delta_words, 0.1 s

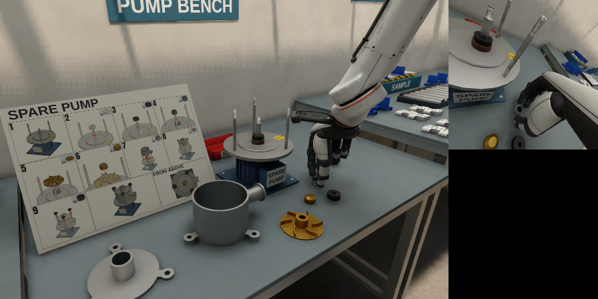R 253 394 706, 1 100 0, 11 0 99, 33, tips 21 40 176, 34 95 178, 9 94 177, -14 57 92, -30 56 83. Base. Camera 426, -1 41 91, 100 1 0

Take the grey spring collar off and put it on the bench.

R up 33 away 1 tipaway 0 open 11t500494501i500503500m501504501r500500502l500500502 B500500500
